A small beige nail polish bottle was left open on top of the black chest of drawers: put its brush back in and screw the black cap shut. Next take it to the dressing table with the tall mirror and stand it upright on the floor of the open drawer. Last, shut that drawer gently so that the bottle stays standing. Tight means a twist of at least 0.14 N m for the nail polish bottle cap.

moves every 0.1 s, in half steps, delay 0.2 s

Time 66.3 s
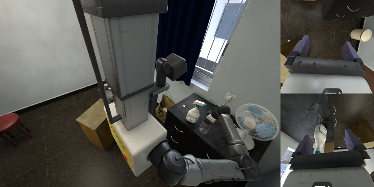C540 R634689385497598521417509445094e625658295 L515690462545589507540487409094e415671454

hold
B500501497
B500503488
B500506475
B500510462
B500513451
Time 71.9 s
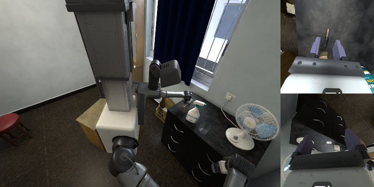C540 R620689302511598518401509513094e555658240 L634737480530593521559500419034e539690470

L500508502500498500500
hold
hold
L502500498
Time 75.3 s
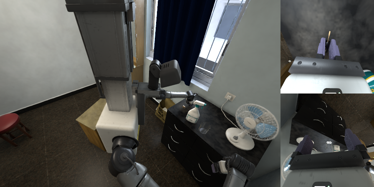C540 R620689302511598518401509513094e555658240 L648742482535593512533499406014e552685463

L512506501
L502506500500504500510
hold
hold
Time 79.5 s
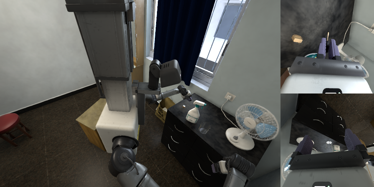C540 R620689302511598518401509513094e555658240 L636717478566575492575434498012e528702465

L465502490450452512500
L469504491450452512500
L475506492450452512500
L479510493450452514500
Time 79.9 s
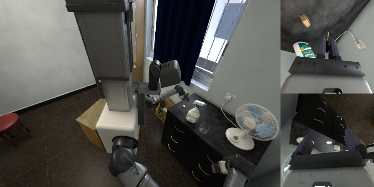C540 R620689302511598518401509513094e555658240 L628717476564576487571448546012e525709458

L481510494450454514500
L485512495455458511500
L489514495463464508500
L491516496474474509500
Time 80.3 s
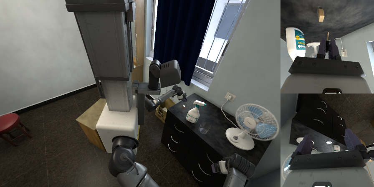C540 R620689302511598518401509513094e555658240 L623719474563576481552478582012e525713451

L494514499482484506500
L498512500491492502500
L500508500
hold
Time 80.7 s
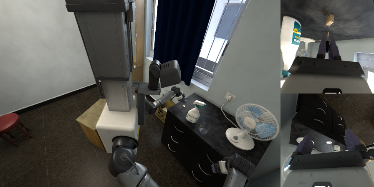C540 R620689302511598518401509513094e555658240 L621722473563575477534500594012e525716445

L500502500500500500500
hold
hold
hold
L500502500
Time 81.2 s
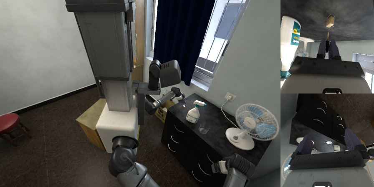C540 R620689302511598518401509513094e555658240 L621723473563574477534500594012e525716445

L500502502
L500504502
L500506502
L500508502
L500508500
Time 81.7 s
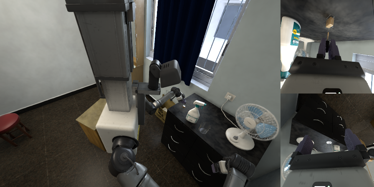C540 R620689302511598518401509513094e555658240 L621724474563574478534500594012e525716445

L500510500
L500512500
L500512500
L500512500
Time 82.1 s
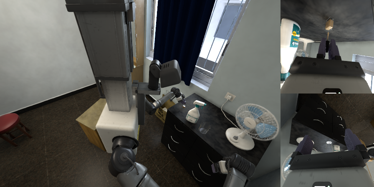C540 R620689302511598518401509513094e555658240 L621726474563574477534500594012e525716445

L500512500
L500512500
L500512500
L500512500e502502490
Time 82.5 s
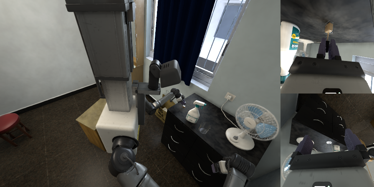C540 R620689302511598518401509513094e555658240 L621728474563574477534500594012e524716444

L500512500
L500512498
L500512500
L500512500
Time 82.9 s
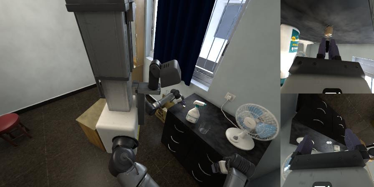C540 R620689302511598518401509513094e555658240 L621731474563574477534500594012e524717443

L500510500
L500510500
L500500500
hold
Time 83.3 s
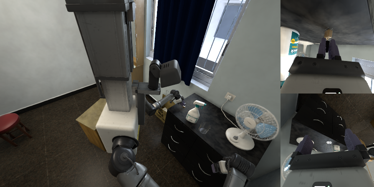C540 R620689302511598518401509513094e555658240 L621733474563574477534500594012e524717443

hold
hold
hold
hold
L500500500500500500518
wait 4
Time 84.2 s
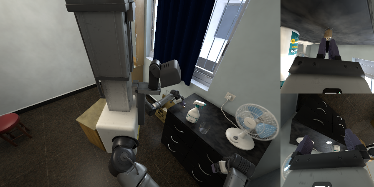C540 R620689302511598518401509513094e555658240 L621733474563574477534500594012e524717443

hold
hold
L500500500503500507500
L500502498505500515500
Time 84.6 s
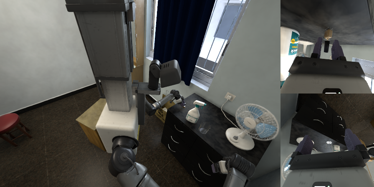C540 R620689302511598518401509513094e555658240 L621733474563574477534500594030e524717443

L504502499509500526500
R502500500 L507500497514500540500e534470534
L509500498518500551500e538452560
L509500498521500556500e543438573
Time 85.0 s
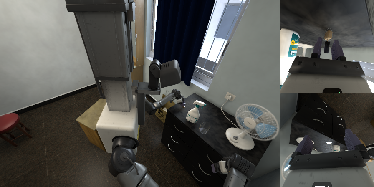C540 R620689302511598518401509513094e555658240 L621733474555581480534500594030e526715444

L504500501521500556500e551432566
L502498500518500551500e555434547
L502498498512500537500e545448526
L502498498509500524470
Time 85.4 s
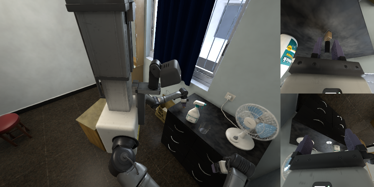C540 R620689302511598518401509513094e555658240 L623733473520598493534500594030e535704457

hold
hold
L500500500500500500500
L500500500
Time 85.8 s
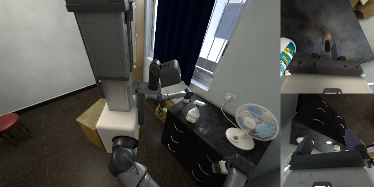C540 R620689302511598518401509513094e555658240 L623733473500600500533500594030e543696460

hold
hold
hold
hold
